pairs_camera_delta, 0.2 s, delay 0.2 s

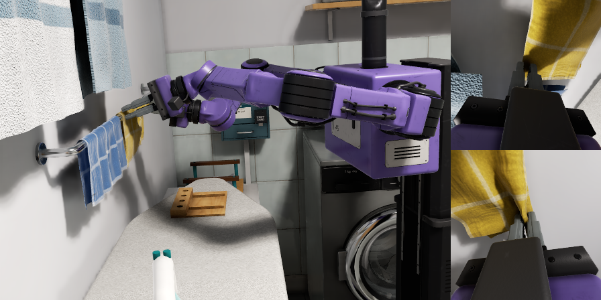R -223 -129 1477, -99 -14 3, 13 -96 -24, 10. L -233 -93 1257, -93 34 14, 37 91 20, 10. Base. Camera 612, -7 -97 -23

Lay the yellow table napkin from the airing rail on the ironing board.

R: position x=+1 y=-1 z=-1 grip=-3 | L: position x=+1 y=+0 z=+0 grip=-9 | base forward=+0 left=+0 turn_left=+0.0
